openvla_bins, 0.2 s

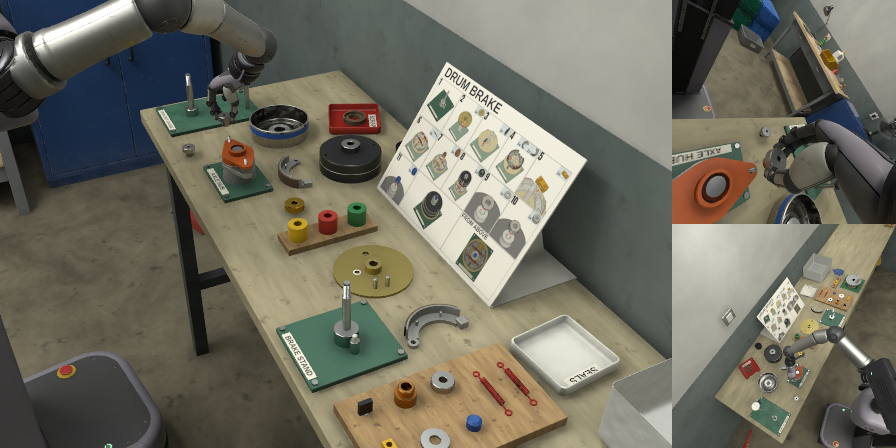R -236 -232 1620, 1 80 60, -85 -31 43, 20, tips 13 24 104, 20 57 105, 5 57 105, -8 36 47. Base. Camera 898, 0 -81 -59

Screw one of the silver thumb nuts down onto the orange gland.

144 147 104 127 75 90 18 128 128 128 128 128 128 128 128 128 128 128 128 128 128 128
